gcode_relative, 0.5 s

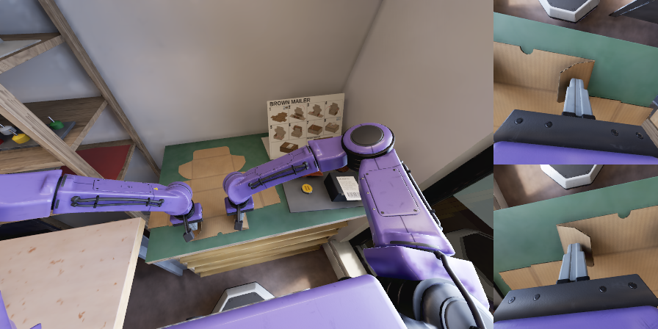R 403 -44 42, 0 -1 -100, -1 100 -1, 0. L 401 133 41, 0 0 -100, -1 100 0, 0. Base. Head -11 49. Camera 129 -15 663, 65 -13 -75, -20 -98 0

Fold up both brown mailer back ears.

T1 G91 G1 X30.6 Y-65.9 Z16.4
T2 G91 G1 X28.8 Y65.5 Z15.7
